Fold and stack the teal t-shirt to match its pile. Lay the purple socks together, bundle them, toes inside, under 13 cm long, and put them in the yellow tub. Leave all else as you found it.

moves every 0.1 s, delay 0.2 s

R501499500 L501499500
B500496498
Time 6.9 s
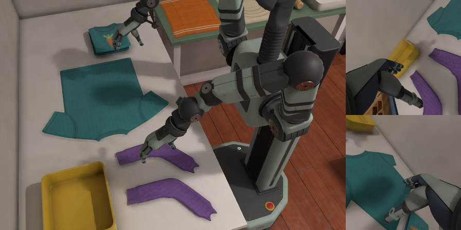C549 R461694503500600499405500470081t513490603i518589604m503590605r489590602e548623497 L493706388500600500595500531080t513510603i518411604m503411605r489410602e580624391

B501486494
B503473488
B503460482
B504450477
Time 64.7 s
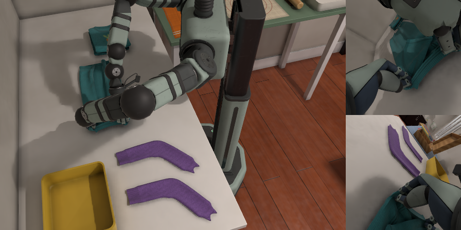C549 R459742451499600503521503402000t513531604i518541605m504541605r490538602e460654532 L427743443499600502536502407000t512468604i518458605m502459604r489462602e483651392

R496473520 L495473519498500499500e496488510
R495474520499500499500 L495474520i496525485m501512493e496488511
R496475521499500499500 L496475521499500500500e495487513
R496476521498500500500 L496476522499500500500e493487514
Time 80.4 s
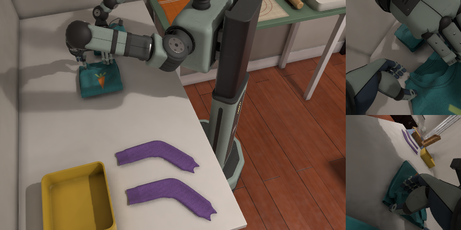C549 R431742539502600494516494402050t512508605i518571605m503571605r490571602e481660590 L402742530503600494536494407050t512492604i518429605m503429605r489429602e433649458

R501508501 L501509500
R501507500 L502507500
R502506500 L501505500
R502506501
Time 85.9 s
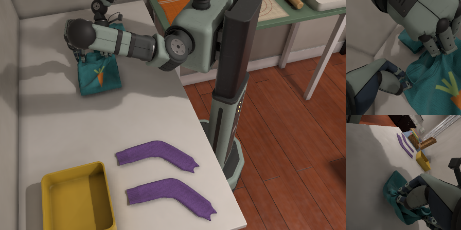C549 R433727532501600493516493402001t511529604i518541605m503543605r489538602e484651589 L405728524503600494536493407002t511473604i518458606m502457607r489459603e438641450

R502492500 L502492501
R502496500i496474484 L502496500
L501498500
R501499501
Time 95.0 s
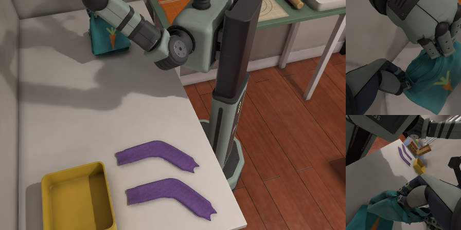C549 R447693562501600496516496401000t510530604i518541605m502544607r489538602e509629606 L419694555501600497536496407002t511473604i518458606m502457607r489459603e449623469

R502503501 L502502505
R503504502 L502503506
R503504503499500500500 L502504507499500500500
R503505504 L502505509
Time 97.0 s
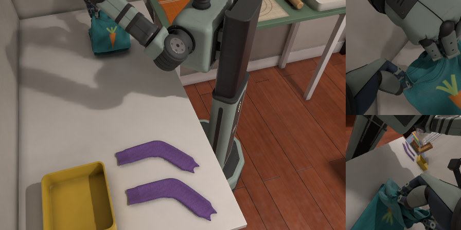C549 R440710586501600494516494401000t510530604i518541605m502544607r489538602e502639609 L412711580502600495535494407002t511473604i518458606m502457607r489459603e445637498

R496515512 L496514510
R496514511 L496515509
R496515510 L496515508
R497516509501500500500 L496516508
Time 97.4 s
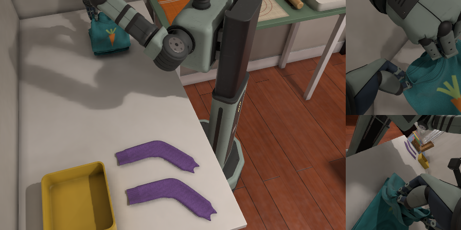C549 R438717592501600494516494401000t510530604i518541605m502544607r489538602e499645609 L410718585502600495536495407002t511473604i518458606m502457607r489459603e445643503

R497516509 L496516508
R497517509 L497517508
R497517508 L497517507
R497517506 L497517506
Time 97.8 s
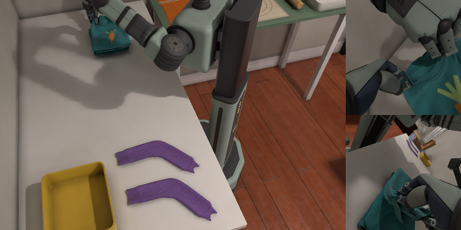C549 R436723596501600495516495401000t510530604i518541605m502544607r489538602e497649609 L408724589502600495536495407002t511473604i518458606m502457607r489459603e445648507

R498516505 L498516504
R499515503 L499515502
R500513502 L499513501
R500512501 L499512500
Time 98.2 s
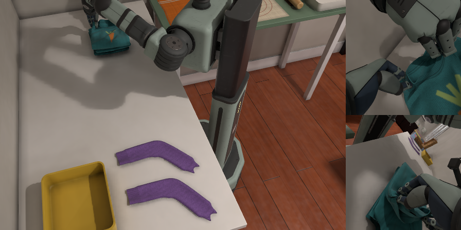C549 R434732599501600495516494401000t510530604i518541605m502544607r489538602e493657609 L407733592502600495536495407002t511473604i518458606m502457607r489459603e445656512

R501511500 L499510500
R501510500 L499509499
R500512500 L499510498
R500512500 L499510499
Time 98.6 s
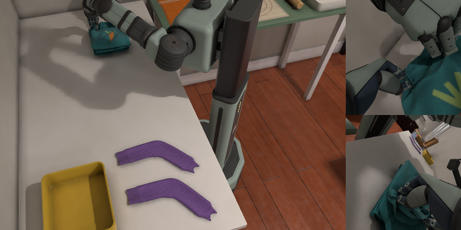C549 R434735600500600495516495401000t510530604i518540605m502544607r489538602e493660609 L406736593501600496536495407002t511473604i518457606m502457607r489459603e445659513

R500512500 L499511499
hold
hold
L499510499
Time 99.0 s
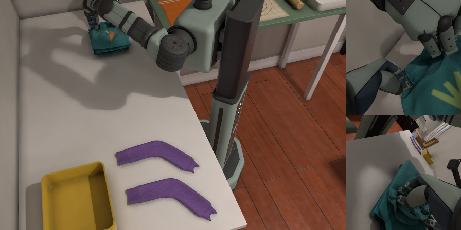C549 R434735600500600495516495401000t510530604i518540605m502543606r489538602e492661609 L406736593501600496536496407002t511473604i518457606m502457607r489459603e445661514

R501506500 L499504499
R501500500 L500499499
R501500500 L500499499
hold
hold
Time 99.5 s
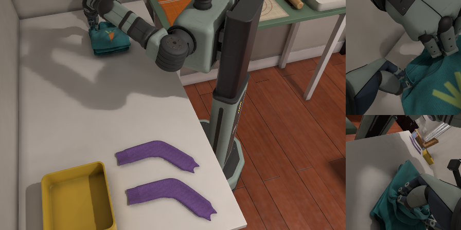C549 R434734600500600494516494401000t510530604i518540605m502544606r489538602e492661609 L406736593501600495536495407002t511473604i518457606m502457607r489459603e446660514

hold
hold
R501501501i496475485 L500500500
R501501502t507530485i498485492m502493495r499507501 L500500501t505468485i498517491m501507495r500495501
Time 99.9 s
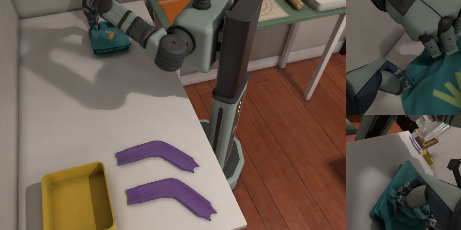C549 R434734600501600495516494401000t510530604i518540605m502544607r489538602e493660609 L406735593502600495536495407002t511473604i518457606m502457607r489459603e445659514

R501501503t504503498i500509501m501513500r498518502 L500501501t502494498i500492500m500486500r499481502
R501501503t503479501i500526501m501523500r500532500 L499500501t502518501i500475501m500473499r500471500
R501501503t503473501i499527500m500525499r499527499 L499500502t502524500i500475499r500475499
R501500502t502472499i499527497m500522498r502516498 L500500501t501526500i499476498m502484499r502486498
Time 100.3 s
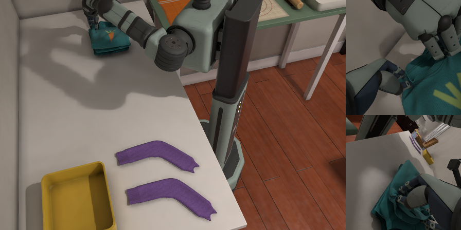C549 R434734601501600495516495401005t510531603i518547606m503550606r488550604e492660609 L406735594502600495536495407008t511471604i518451606m502449607r488447605e446660514

R501499501t500488499i499520496m500517497r501507499 L501499500t501519498i500489499m501492499r501494498
R501498501t500498500i499514497m500512498 L500499500t501513498i500497500
R501498502i500501500 L500499500i500501500
R500499502i501494502m500500501 L500499501t500503499
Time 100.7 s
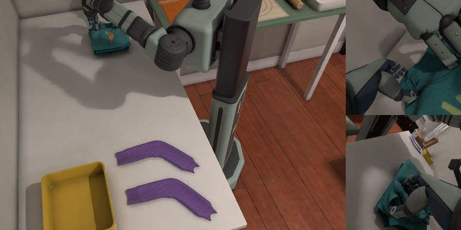C549 R434734603501600495516494401063t513504604i517580603m503578603r489573602e492661609 L405735595502600495536495407061t513500603i518426605m503427605r489427602e447661516

R500499502i501493502m500494502 L500499501t499500500
R501499501m500493502 L500499501t499495501
R501499501i500498501 L500499501t499492502
R501499502m500497500 L500499500t500493501
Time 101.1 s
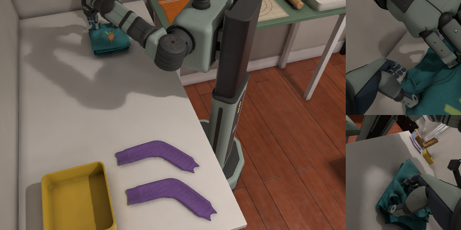C549 R434734604501600495516495401058t513505605i518575605m503577605r489574602e492662609 L405735596502600495536495407063t513503603i518427605m503427605r489427602e447662517

R501499502i500499500 L500499500t500494501
R501499502 L500499501t500495500
R501499502 L501499501
R501499502 L500499501t500497500
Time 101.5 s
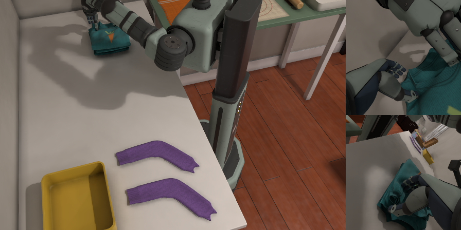C549 R433734605501600495516495401055t513505605i518573605m503573605r489574602e492663609 L404735597501600495536495407055t513495604i518427605m503427605r489427602e448664518

R500499501
R500499501 L500499500
R501499500 Lt500499500
hold
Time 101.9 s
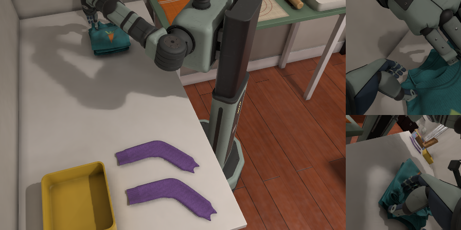C549 R433734607501600495516495401055t513505605i518573605m503573605r489574602e492664609 L404735599501600495536495407053t513493604i518427605m503427605r489427602e449666520

Lt500500501
hold
Lt500501500
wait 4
R502499497 L502500496
hold
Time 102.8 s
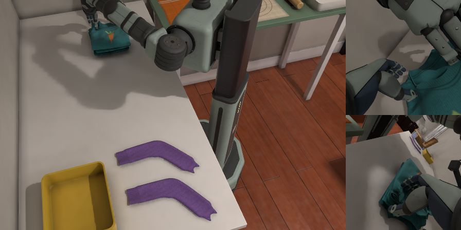C549 R433734607501600495516495401055t513505605i518573605m503573605r489574602e492664609 L404735599501600495536495407054t513494605i518427605m503427605r489427602e450666520

R501499498 L501499497
L501499498
hold
hold
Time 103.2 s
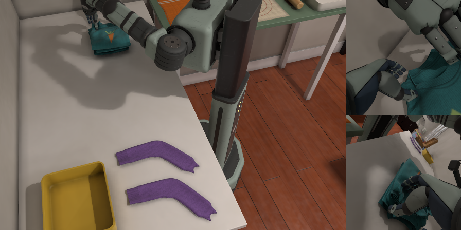C549 R433734607501600495516495401055t513505605i518573605m503573605r489574602e492664609 L404735598501600495536495407054t513494605i518427605m503427605r489427602e449665519

R502496498 L501496498
R502492498 L502493498
R501486499 L502487498
R501482499 L501483497
R502480498500501500500 L501481497
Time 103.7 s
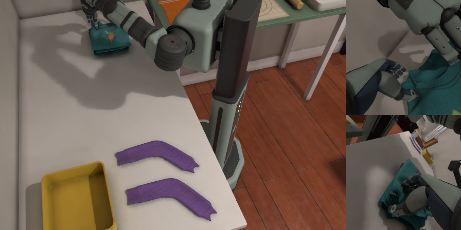C549 R433732607501600495516495401055t513505605i518573605m503573605r489574602e492662609 L404733599501600495536495407054t513494605i518427605m503427605r489427602e449664519

R502480498501503500500 L501481497500499500500
R503482498501505500500 L502481496501497500500
R504484498502507500500 L502481495502496500500
R505485498502508501500 L501483494502496501500e497490493
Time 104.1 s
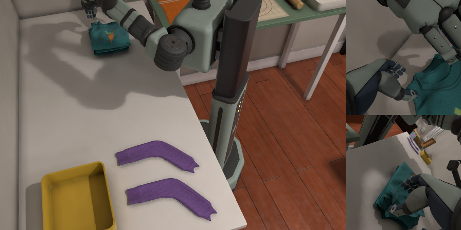C549 R433725607501600495514495401055t513505605i518573605m503573605r489574602e494657610 L404726598501600495536495407054t513494605i518427605m503427605r489427602e450660518

R506485499502508500500 L501484493502496501500e496492492
R506487499502508500500 L501486492502496501500
R506490499502507500500 L501488492501497501500
R505493499501504500500 L501491493501498500500
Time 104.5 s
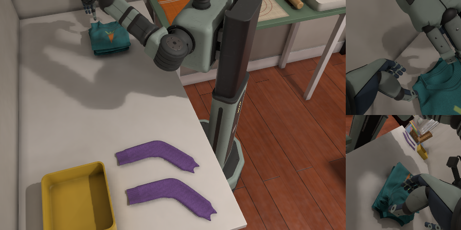C549 R435718607500600498501498400055t513505605i518573605m503573605r489574602e500648612 L404718597500600499543499410054t513494605i518427605m503427605r489427602e448652513

R504496499500503500500 L501494495501499500500
hold
hold
hold
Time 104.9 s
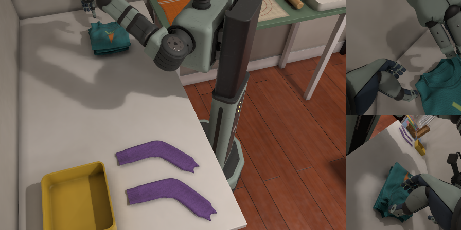C549 R437715607500600499495499400055t513505605i518573605m503573605r489574602e503645613 L404715595500600500545500411054t513494605i518427605m503427605r489427602e447649511

hold
hold
B498502505
B494506514
B490510524
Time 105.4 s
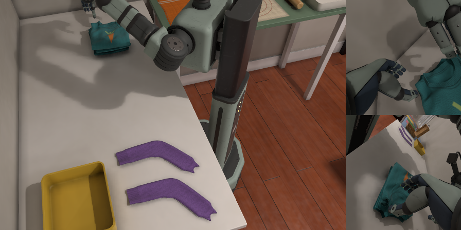C549 R436716607500600499495499400055t513505605i518573605m503573605r489574602e503645613 L404715594500600500545500411054t513494605i518427605m503427605r489427602e447649510

B487514533
B483518542
B480521550
B476524557
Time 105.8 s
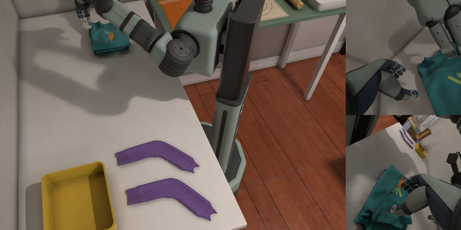C549 R430715588500600499505499400055t513505605i518573605m503573605r489574602e495645601 L399715572500600500554500416054t513494605i518427605m503427605r489427602e450649493

B474526563
B471528569
B469529574
B468531577
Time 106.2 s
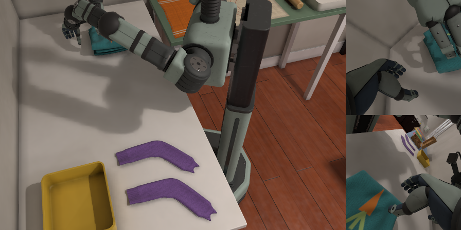C549 R422715551500600499523499403055t513505605i518573605m503573605r489574602e484645576 L395715529500600500569500427054t513494605i518427605m503427605r489427602e460649461

B467532579
B466532580
B466532580
B467532578
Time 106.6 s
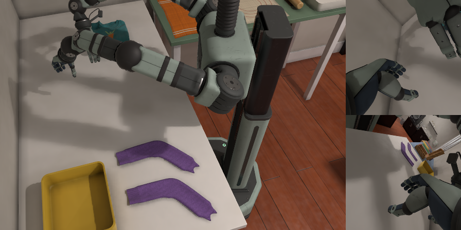C549 R423715509501600499543499410055t513505605i518573605m503573605r489574602e478645551 L400715482500600500582500443054t513494605i518427605m503427605r489427602e475649433

B469531576
B470529573
B471527568
B474526563
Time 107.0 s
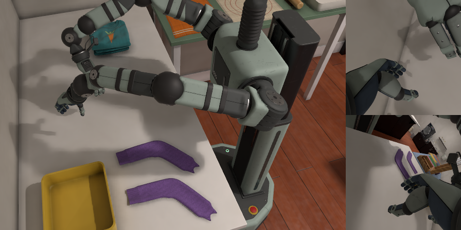C549 R436715457501600500565499424055t513505605i518573605m503573605r489574602e479645508 L421715425500600500594500467054t513494605i518427605m503427605r489427602e510649395

B477523556
B480520549
B484517541
B487514532
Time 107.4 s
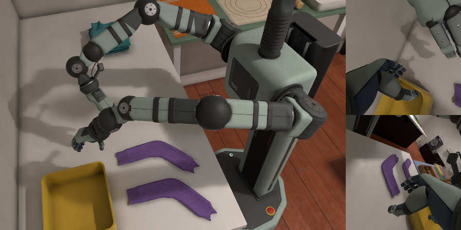C549 R450715428500600500577500436055t513505605i518573605m503573605r489574602e483645488 L440715395500600500598500482054t513494605i518427605m503427605r489427602e530649381

B491510522
B495505513
hold
hold
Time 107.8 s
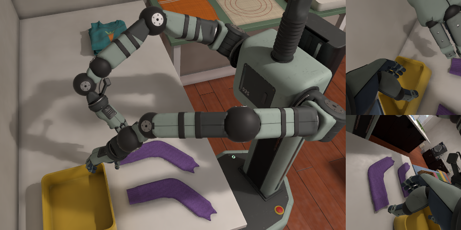C549 R460715413500600500582500443055t513505605i518573605m503573605r489574602e489645473 L454715379500600500600500491054t513494605i518427605m503427605r489427602e547649372

hold
hold
hold
hold
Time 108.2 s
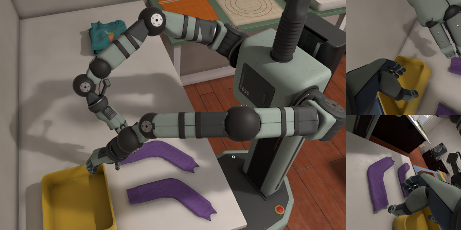C549 R459716414501600500582499443055t513505605i518573605m503573605r489574602e489645473 L453716379500600500600500491054t513494605i518427605m503427605r489427602e547649372

hold
hold
R502499500500501500500t500501500i500497500m500498500r500498500 L503499499t500498500i500503500m500503500r500503500
R502499499500502500500t500504500i500495500m500495500r500494500 L506499498500501500500t500495500i500505500m500505500r500505500
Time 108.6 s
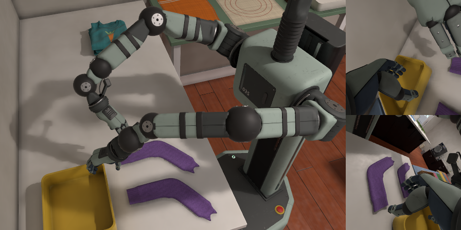C549 R459715414501600500582499443055t513505605i518573605m503573605r489574602e489645473 L453715379500600500600500491054t513494605i518427605m503427605r489427602e547649372

R503499499500504500500t500508500i500495500r500495500 L510499496500502500500i500505500m500505500r500505500
R503499499500506500500t500509500i500495500m500495500r500495500 L513499494500502500500t500496500i500505500m500505500r500505500
R503499498500508501500t500503499i500495500m500495500r500495500 L516499493500503501500t500496500i500505500m500505500r500505500
R503500497500509500500t500503499i500496500m500495500 L519499492500504501500t500496500i500504500m500505500
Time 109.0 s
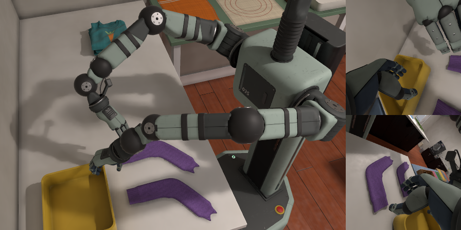C549 R460715413501600499579499438043t513512605i518567605m503568605r489568602e489644475 L456715378500600500599500489044t513489605i518433605m503432605r489432602e549647368

R504500495500511500500t500504499i500497500m500499500 L523499490500505500500t500499500i501500500m500501500
R504501495500514500500t501516497i500491498m500496499 L526500488500505500500t500491498i500505499m500503499
R504501494500516500500t500501500i500499500m500499500 L529501487500506500500t500499500i500501500m500501500
R504501493500516500500 L530501487500507500500t500496500i500502500m500502500
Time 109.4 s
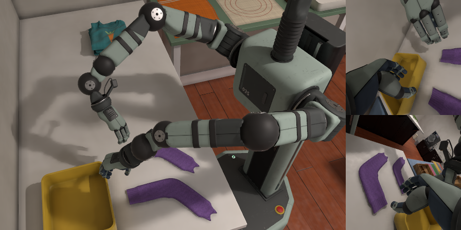C549 R461716411501600500567499426031t513519603i518561605m503564605r489564602e489643479 L465716373500600500598500483036t513485604i518436605m503436605r489436602e556642359

R505501492500517501500i500504501 L530501488500507500500t500502501i500499501m500499501
R505501491500517501500 L530502488500507500500i500499500m500499500
R505502491500517500500 L530502489500507500500
R504502490500517500500 L529503490500506500500
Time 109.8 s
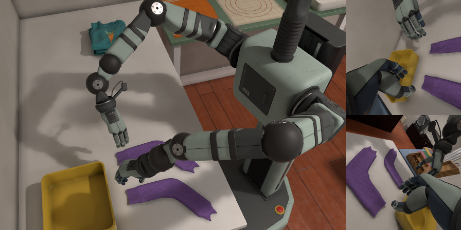C549 R462717408500600500546500411034t513516604i518563605m503563605r489564602e489642483 L478717368499600500596500472034t513484605i518437605m503437606r489436602e566639350

R504503490500517500500 L528503491500506500500
R505503490500517500500 L528503492500507499500
R505503490500517500500 L527503493500507500500
R505503489500517500500 L527504494500506500500e519503486
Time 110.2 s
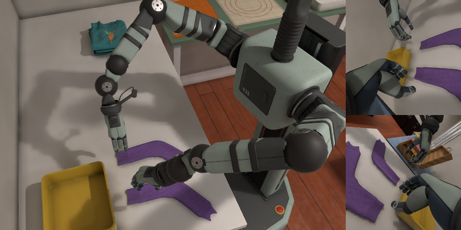C549 R464718404500600500524500403034t513516604i518563605m503563605r489564602e489642485 L489718365500600500593500464034t513484605i518437605m503437605r489436602e574637345

R505503488500517501500 L527504495500506500500
R505504487500518501500 L528504495500505500500
R506504485500518500500e499503489 L528505495500505499500
R506505484500518500500e499504485 L528506496500505500500
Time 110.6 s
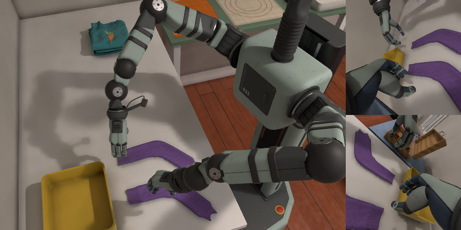C549 R465720398500600500494500400034t513516604i518563605m503563605r489564602e489642483 L502720362499600500589501455035t513484605i518437605m503437605r489436602e585637338

R506505482500518500500e501502480 L528508497500505500500
R507505480500518500500e502502476 L527507497500504500500
R507506480500518501500 L526508497500504499500
R507506480500518501500 L524508498500505499500
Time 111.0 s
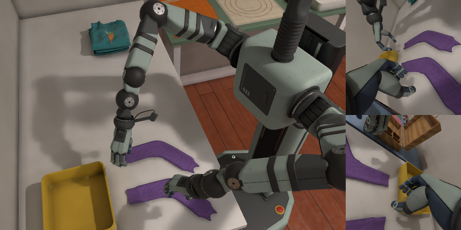C549 R468722390500600500467500406034t513516604i518563605m503563605r489564602e490642475 L514723360499600500586501449035t513484605i518437605m503437605r489436602e594638334

R506507481500518500500 L521508499500505500500
R506508482500518500500 L519509499500504500500
R505508484500518500500 L515509500499504500500
R505508486500518501500 L512509501499504500500
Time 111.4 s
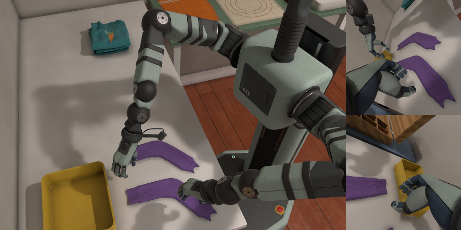C549 R470726381500600500443500418034t513516604i518563605m503563605r489564602e492643463 L524727359500600501582500443035t513484605i518437605m503437605r489436602e601640331

R504508489500518501500 L510509501500503500500
R503509491500517500500 L509509501
R503510492499515500500 L507509501500501500500
R503511493499514500500 L506510502
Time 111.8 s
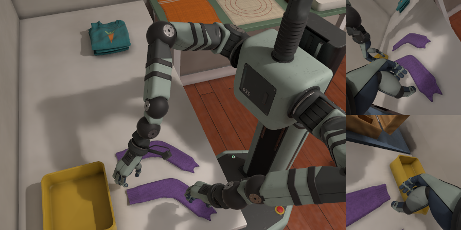C549 R472729376500600501425500434034t513516604i518563605m503563605r489564602e496645454 L528731359500600500580500440035t513484605i518437605m503437605r489436602e602641330

R502512494500514500500 L506510502500501500500
R501511495500512501500 L505508501
R501510497500510501500 L503507501500501500500
R501509499500509500500 L502507502
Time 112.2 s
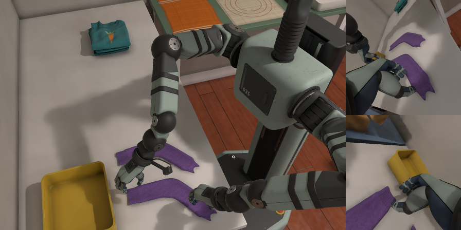C549 R473734372500600500413500451034t513516604i518563605m503563605r489564602e500650444 L530735360500600500579500439035t513484605i518437605m503437605r489436602e603644329

R501506499500507500500 L501505502
R501505499500506500500 L500504501
R501503500500504500500
R501502501500502500500 L501501501
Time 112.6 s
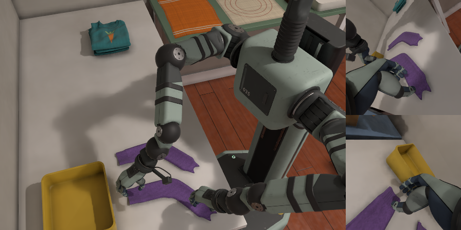C549 R473738371500600500407500462034t513516604i518563605m503563605r489564602e503654438 L531738360500600500578501438035t513484605i518437605m503437605r489436602e602645329

hold
hold
hold
hold
hold
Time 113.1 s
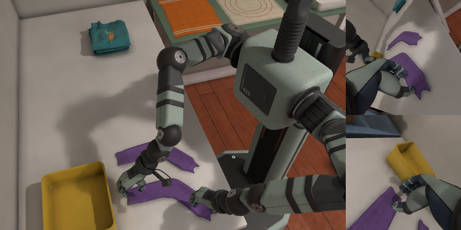C549 R473739371500600500406500465034t513516604i518563605m503563605r489564602e504656437 L531739360500600500578500438035t513484605i518437605m503437605r489436602e602646329

R499499502 L499499502
hold
R499499502 L499499502
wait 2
R501500501 L501500502
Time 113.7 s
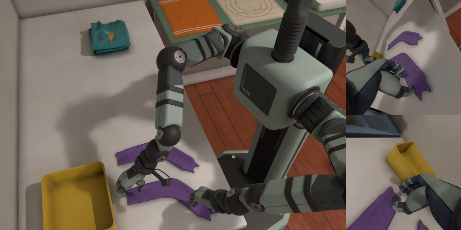C549 R473739371500600500406500465034t513516604i518563605m503563605r489564602e504656437 L531739360500600500578500438035t513484605i518437605m503437605r489436602e601646329

R501501501 L501502503
R501504501 L502504504
R501506501 L502505504
R501507501 L502507504
R501508501 L502509504
